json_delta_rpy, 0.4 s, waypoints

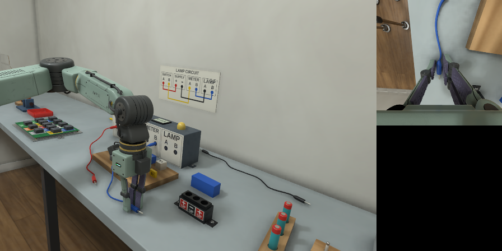R 524 -340 19, 0 0 -100, 99 -13 0, 16. Base. Camera 110 -703 392, 85 45 -27, 48 -87 9

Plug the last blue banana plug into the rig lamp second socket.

{"arm": {"position": {"x": 0.3, "y": 0.1, "z": -0.4}, "rotation": {"roll": -0.1, "pitch": -0.1, "yaw": 0.0}, "grip": 0.00}, "base": {"forward": -0.1, "left": 0.0, "turn_left": 0.0}}
